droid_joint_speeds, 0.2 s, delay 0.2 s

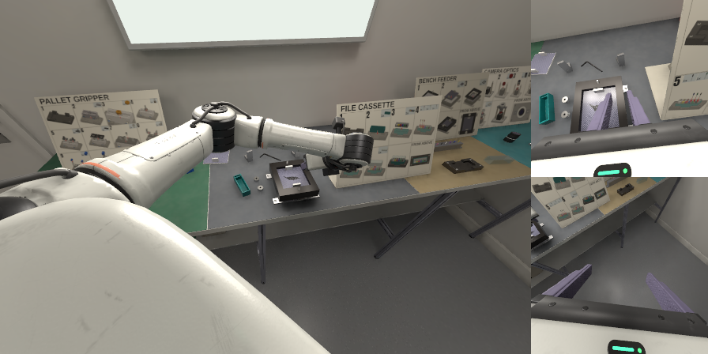R joints 47 130 -12 142 -58 62 36, 326 -328 324, 55 4 -83, 0 -100 -5, 128. L joints 82 21 -92 83 -137 99 109, 614 204 95, 45 49 -74, 74 -68 0, 34. Torso joints 402. Base. Head 36 45. Camera 136 48 513, 57 42 -71, 59 -80 0

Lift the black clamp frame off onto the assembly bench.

[-0.01, 0.00, 0.01, 0.00, 0.00, 0.00, 0.00, 0.00, -0.03, -0.01, -0.01, -0.01, -0.02, -0.02, 0.02, 0.73, 0.000, 0.000, 0.000, 0.00, 0.00, 0.00]
